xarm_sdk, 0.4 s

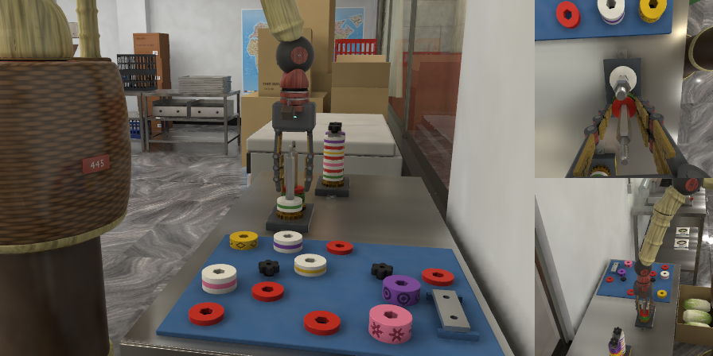R 429 357 84, 0 0 -100, -93 -37 0, 47. Base. Camera 935 -570 361, -51 82 -25, 85 53 0
arm.set_servo_cartesian([429.3, 356.7, 84.1, 180.0, 0.3, -68.5])
arm.set_gripper_position(302)
base.move(0.0, 0.0, 0.0)

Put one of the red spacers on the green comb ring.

arm.set_servo_cartesian([429.6, 357.3, 82.1, 180.1, 0.3, -68.4])
arm.set_gripper_position(245)
